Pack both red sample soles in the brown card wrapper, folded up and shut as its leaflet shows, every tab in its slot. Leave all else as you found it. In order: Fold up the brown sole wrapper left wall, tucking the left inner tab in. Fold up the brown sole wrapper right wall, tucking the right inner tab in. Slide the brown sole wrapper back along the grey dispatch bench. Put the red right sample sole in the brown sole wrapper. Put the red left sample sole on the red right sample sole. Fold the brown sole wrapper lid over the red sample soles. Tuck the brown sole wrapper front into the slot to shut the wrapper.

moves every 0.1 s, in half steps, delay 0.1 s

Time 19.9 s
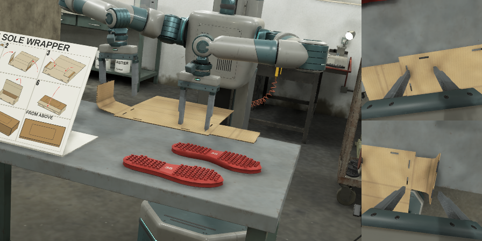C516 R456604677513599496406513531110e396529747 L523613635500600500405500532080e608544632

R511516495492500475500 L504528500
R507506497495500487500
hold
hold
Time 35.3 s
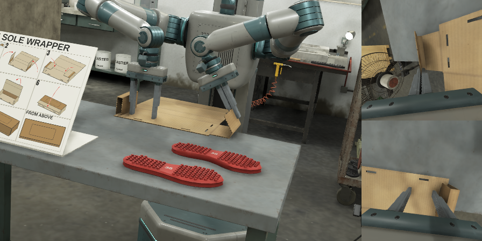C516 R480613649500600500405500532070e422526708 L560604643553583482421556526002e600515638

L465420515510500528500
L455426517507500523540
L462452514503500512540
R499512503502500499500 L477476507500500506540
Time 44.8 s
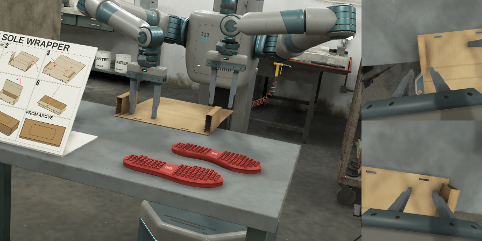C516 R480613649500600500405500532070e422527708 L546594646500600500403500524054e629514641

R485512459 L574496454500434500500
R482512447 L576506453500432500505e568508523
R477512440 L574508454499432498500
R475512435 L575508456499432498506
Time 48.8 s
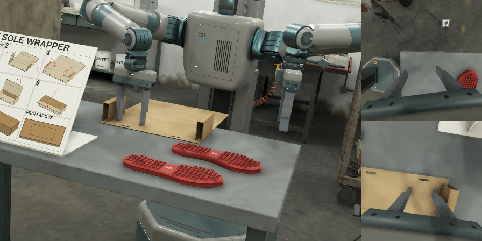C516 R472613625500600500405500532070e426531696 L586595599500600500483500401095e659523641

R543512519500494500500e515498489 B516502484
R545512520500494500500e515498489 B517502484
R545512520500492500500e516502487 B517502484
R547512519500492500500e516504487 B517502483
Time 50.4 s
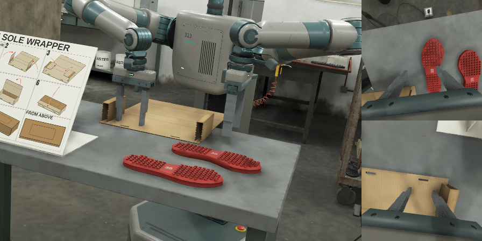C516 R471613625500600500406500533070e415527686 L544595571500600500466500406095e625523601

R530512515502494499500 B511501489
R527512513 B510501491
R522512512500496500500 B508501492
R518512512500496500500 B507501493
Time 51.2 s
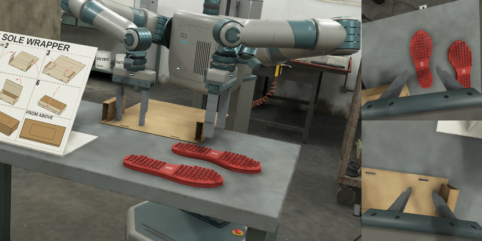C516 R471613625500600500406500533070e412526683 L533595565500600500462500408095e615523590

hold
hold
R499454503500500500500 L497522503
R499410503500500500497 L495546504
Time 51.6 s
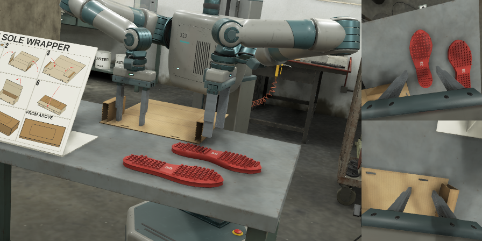C516 R471613625500600500406500533070e412526683 L533595566500600500462500408095e614523590

R498374501495494498500 L493564505
R496380506494488496495 L496564506
R490410508489478494500 L496558506
R484442509485468491495 L497548503
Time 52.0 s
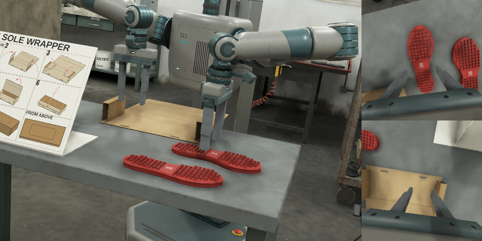C516 R471593626502600497404503527062e411515689 L532607566500600500462500408095e613527589

R482468510481462491500 L498538501
R482480510481460491494 L498528501498500501460e491508495
R483484511481460491500 L499518503500498500460e492500497
R485488511480460489495 L502506504500500500460
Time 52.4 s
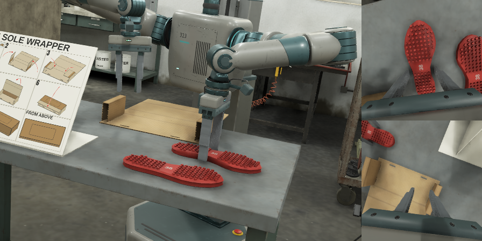C516 R468588627508599488401509506051e404516695 L531613566500600500462500408068e613529588

R483490511480460489500 L502502504500500500490
R483492511480462489494 L502502504500500500490
R483488511478462490500 L501500502500500500490
R484490513480462489494 L501494502500500500490
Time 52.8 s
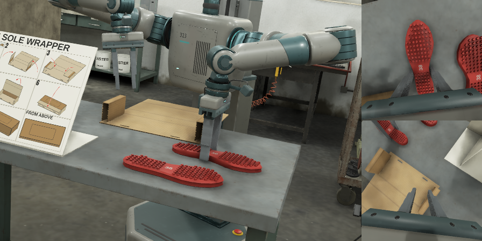C516 R465586629520595478404515478040e394524706 L532613566500600500462500408056e612529588

R484488513480460489500 L501460502500500500490
R484490513481460491495e465540545 L498418505500500500490
R486488514478460490500e467538546 L487388516500498500490
R487488516478460490494 L477390533499498498490
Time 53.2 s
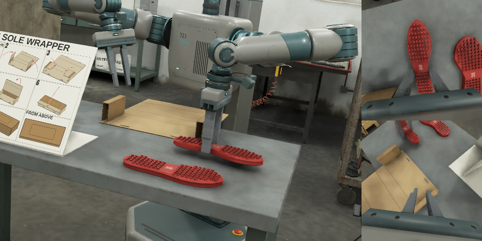C516 R462585630530592473411516457029e389529713 L531606566499600500462500408049e613527589

R485488515480460489500 L459420558499496498490
R483490516481460491494 L443452580499496498490
R484490513480462489500 L434480595500496500490e442464492
R485488517480460489495 L430492601500496500490e433464491
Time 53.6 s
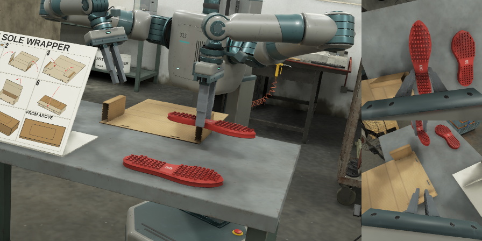C516 R460583632542586471426514435017e384536720 L524593576500600500464500407044e609520589

R485488517480460489500 L428496604500494500490e427464492
R485488517478460490496 L428498604e418468491
R484488518478462490500 L428498602500496500500e413468493
R484490518481460491495 L430498601500496500500e407468496
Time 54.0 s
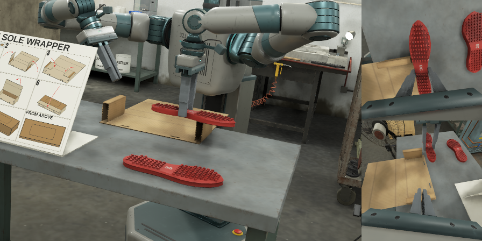C516 R457581635554579472444509417005e381544726 L512592594500600499467499406043e597513588

R484488518481460491500 L428498602501494502500e402468500
R487488516481462491500 L428498602503494501500e399470503
R492492512486474493500 L430498601503494501500e395470509
R497496508 L432498598e395472514
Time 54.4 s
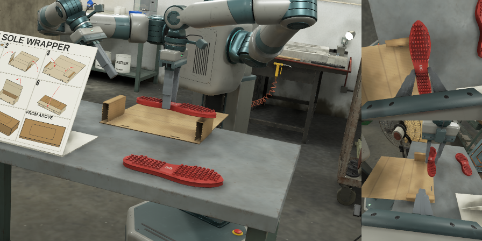C516 R454579638565572478467500406000e380552729 L498592614500600500471500404043e577506589

L446496579500496500500
L461498557
L476498536
L485498526
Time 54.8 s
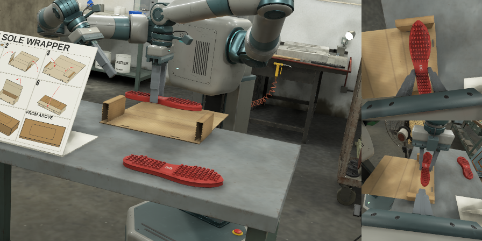C516 R454579638566572478469500405000e380553729 L490592625501600500472500404043e565502591

L492498516
hold
hold
hold
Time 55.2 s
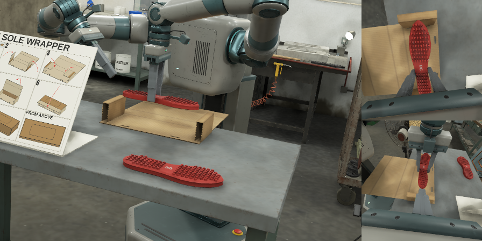C516 R454579638566572478468500405000e380553729 L488592627500600500472500404043e562502592

hold
hold
R502498504
L504496498
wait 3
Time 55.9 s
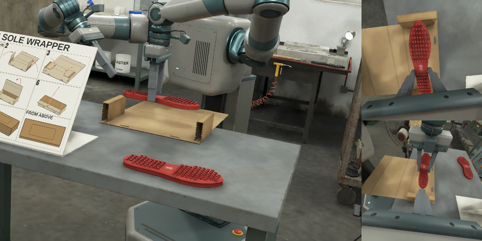C516 R454579638566572478468500405000e379553730 L489592627500600500472500404043e562502591

hold
L502530504
L502560504
L503586503e473546483
L501586502e475546482
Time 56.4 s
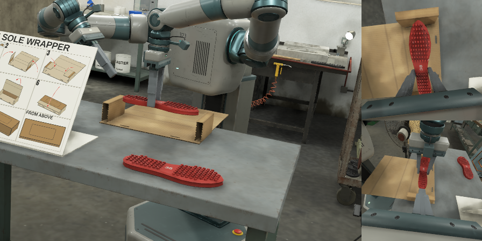C516 R454579638566572478468500405000e379553730 L489599627500600500472500404043e561504590

L503570501e478538488
L502548504e483530490
L503530501e489520494
L501520502e491516495
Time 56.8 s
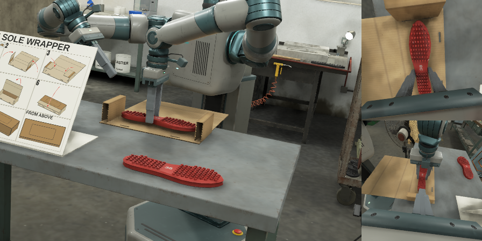C516 R454579638566572478468500405000e379553730 L489611627500600500472500404043e557511588

Le495510498
L503506501500500500527
hold
hold
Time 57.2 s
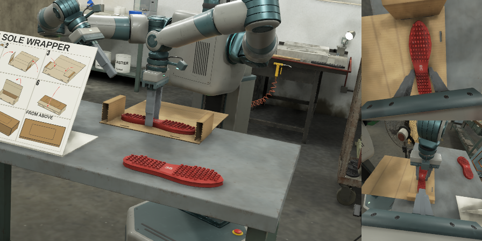C516 R454579638566572478468500405000e379553730 L489613627500600500472500404064e556512588

hold
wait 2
L500490500
L500452500
L502410499500500500503
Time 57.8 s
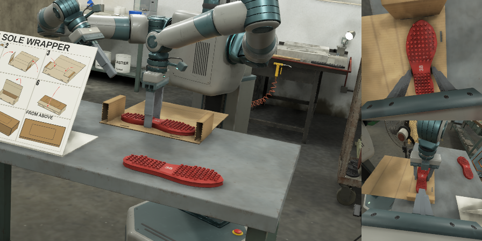C516 R454579638566572478468500405000e380553730 L489612627500600500472500404070e557512588

L511382489e546442517
L523384471500500500509e563448515
L542420439e581478503
L557460413500500500515e596510490
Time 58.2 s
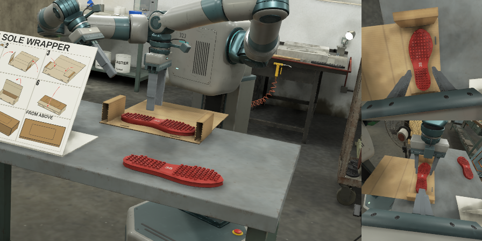C516 R454579639566572478468500405000e379553730 L490596625500600500472500404070e564504590

L568492393e602530485
L572506387500502500506
L572510387
L568512389499502498504
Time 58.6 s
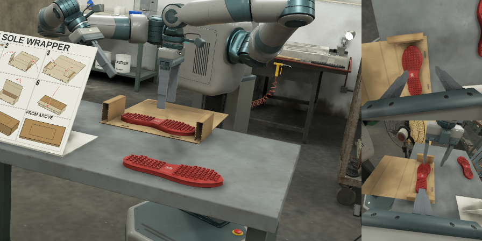C516 R454579638566572478468500405000e379553730 L500591608500600500472500404091e582507588

L555512384
L538512378e537530495
L516510372e506522493
L498510371497502499500e483518490
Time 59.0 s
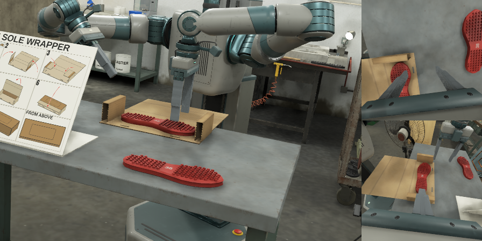C516 R454579638566572478468500405000e379553730 L510594587500600501471501404095e595515587

L483510371e462520486
L476508371e448520485
L475508372e437520485
L472508371e429522486
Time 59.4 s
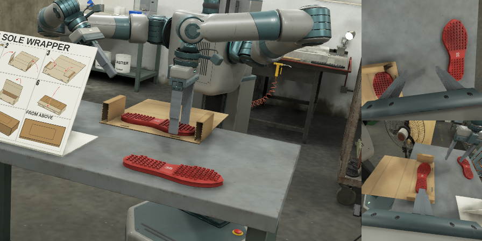C516 R454579638566572478468500405000e379552730 L509596564500600501470501405095e591518585

L472508371496502502500e420526486
L472508377e415528488
L479506403
L485502433
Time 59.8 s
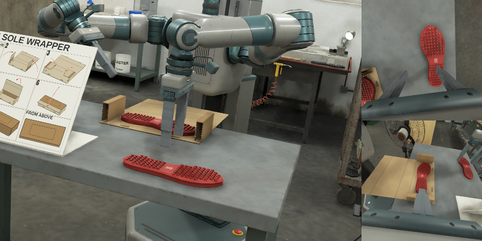C516 R454579638566572478468500405000e379553730 L504598542500600502469502405095e578522583

L489500457
L490498472
hold
L496498495
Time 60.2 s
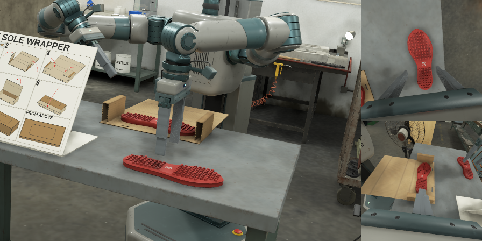C516 R454579638566572478468500405000e379553730 L502599532500600501469501405095e571525582

L500498500
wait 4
L499496503
hold
hold
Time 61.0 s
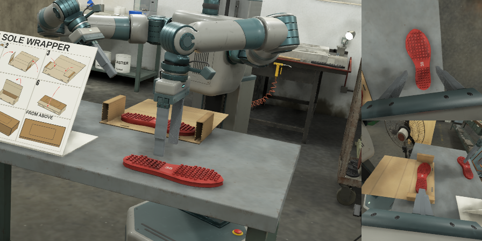C516 R454579638566572478468500405000e379553730 L502599530500600500469500405095e570525582

L497532503500502500500
L497562503500504500500
L497574503
L498558501
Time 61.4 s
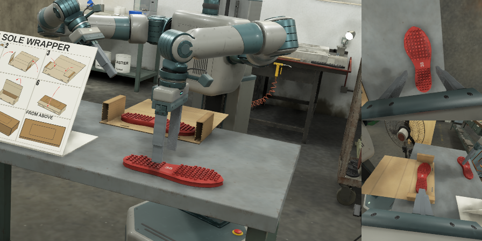C516 R454579638566572478468500405000e379553730 L501605531500600500468500405095e570527582

L499540503
L502528504
L502516504
hold
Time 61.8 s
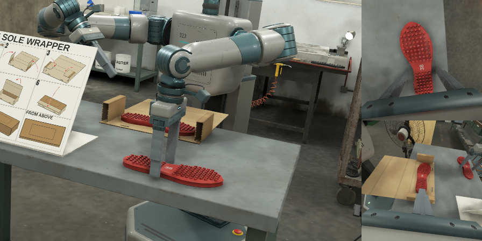C516 R454579638566572478468500405000e379553730 L501613531500600500468500405095e569532581

hold
L501498502500500500460
L501498502500500500460
L501498502500500500460
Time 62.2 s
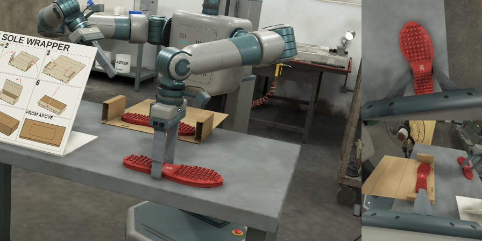C516 R454579638566572478468500405000e379553730 L501613531500600500468500405065e569532581

L502498504500500500490
L502498504500500500490
L501498502500500500490
L501498502500500500490
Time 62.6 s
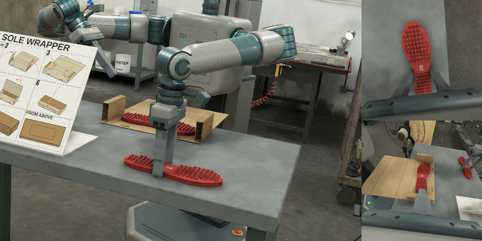C516 R454579638566572478468500405000e379553730 L501613531500600500468500405056e569532581

L501498502500500500490
L501490502500500500490
L501454502500500500490
L500412506500500500490e492460508
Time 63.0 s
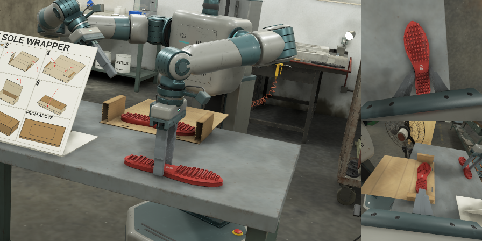C516 R454579638566572478468500405000e379553730 L501613531500600500468500405049e569532581

L504386524500502500490e507442512
L507388549500502500490e523438514
L516420580499502498490
L520454604500500500490
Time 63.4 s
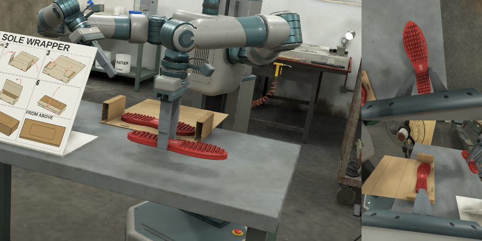C516 R454579638566572478468500405000e379553730 L502595535500600500467500406044e572524582

L523482623
L525494628502500499500
L524498631e552484511
L524498631e546484511
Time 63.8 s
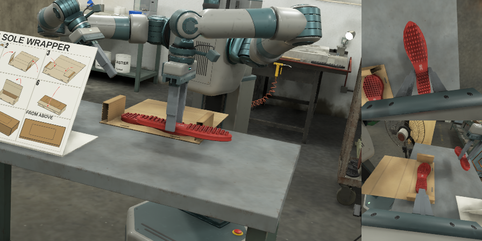C516 R454579638566572478468500405000e379553730 L506592555500600499467499406043e585518585

L523498632502502499500e540484512
L520498630e530488509
L507500631e509486507
L489498630e484482504
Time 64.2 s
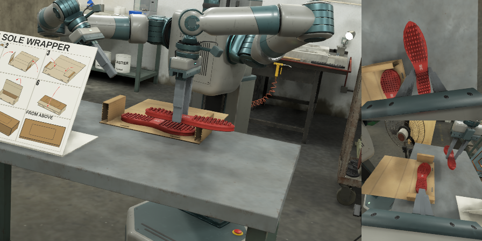C516 R454579638566572478468500405000e379553730 L510592578500600499466499406043e594515587

L466498625e455476501
L448498619502502499500e431472501
L436498616e411470500
L430498614e402470504
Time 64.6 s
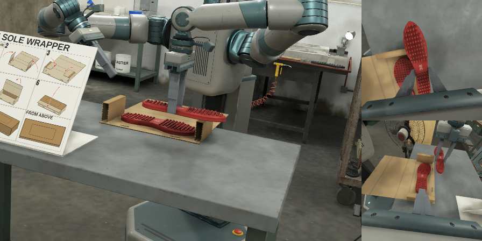C516 R454579638566572478468500405000e380553729 L504592599500600499466499406043e589511588

L430498612e395468509
L433500608
L446498588503502501500
L463498563
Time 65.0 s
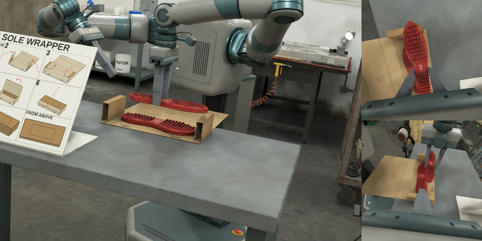C516 R454579638566572478468500405000e380553729 L492592618500600499465499406043e572504589

L477498538
L485498526
L492498516
hold
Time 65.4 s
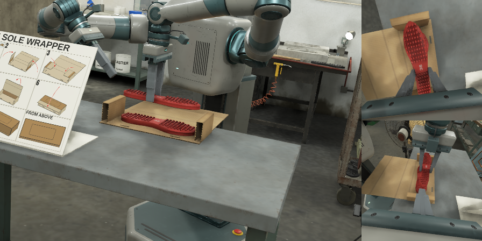C516 R454579638566572478468500405000e379553729 L488592625500600500465500406043e563503591

hold
L501498502
hold
L501502502
L501518502
L501540502
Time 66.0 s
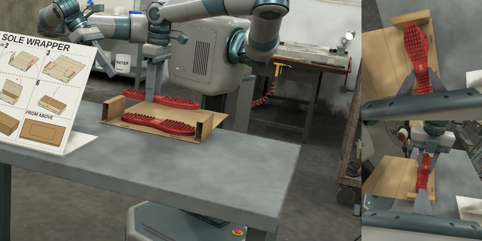C516 R454579638566572478468500405000e379553730 L487592625500600501465500407043e562503591

L501556502e479526491
L501560502
L501550502
L503538503
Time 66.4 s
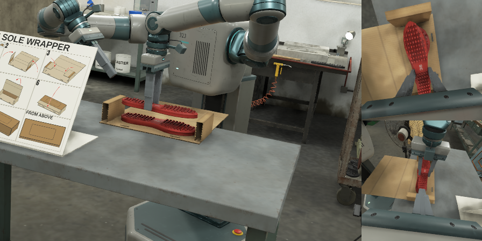C516 R454579638566572478468500405000e379553730 L487601625500600501465501406043e560506590

L503526503
L503520501
L501512502
L501506502500500500527
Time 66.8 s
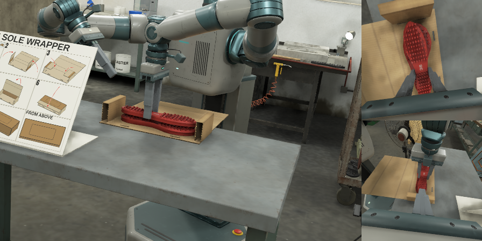C516 R454579638566572478468500405000e379553730 L487607626500600501465500407043e558510588

hold
hold
hold
hold
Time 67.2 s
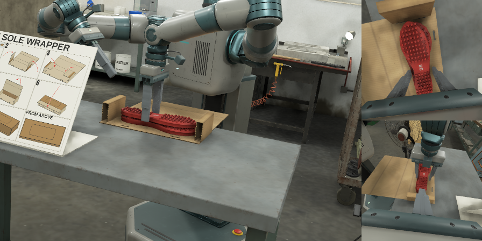C516 R454579638566572478468500405000e379553730 L487608626500600501464501407070e558510588

hold
L502490499
L502452499
L502410499498502501495e522454517
L510388498496514506500e546448517
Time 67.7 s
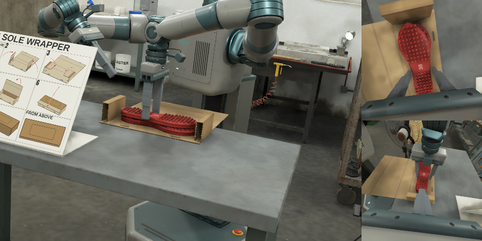C516 R454579638566572478468500405000e379553730 L487604625500600501465501407070e558510588

L522394495496528512493e570460512
L536428487495542519500
L544462480495552524493
L548488480493558525500
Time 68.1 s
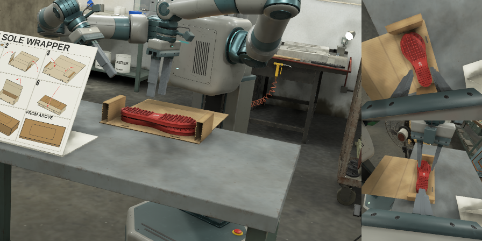C516 R454579639566572478468500405000e379553730 L491587624492600499449494414051e570502591

L548496480492562527492
L547498483492562527500
L549500482492562527493e627566499
L549498482492560527500e627568508
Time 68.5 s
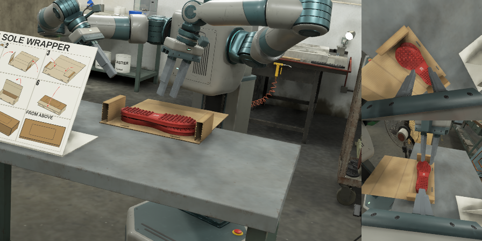C516 R454579638566572478468500405000e379553730 L499587620475597501423480439036e591511588

L548498484492560527493e626568517
L548498486492560527500
L548498486492562527493
L548496486492562527500
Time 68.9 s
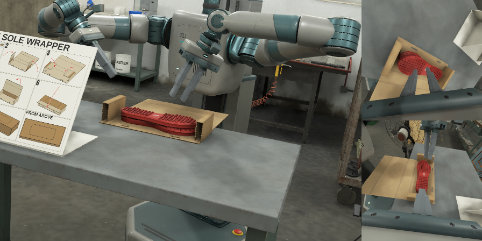C516 R454579638566572478468500405000e379553730 L507587617460591508411464471022e614523590

L550496485492562527492
L551498487492562527500
L551498487492562527495
L552498489492562527500
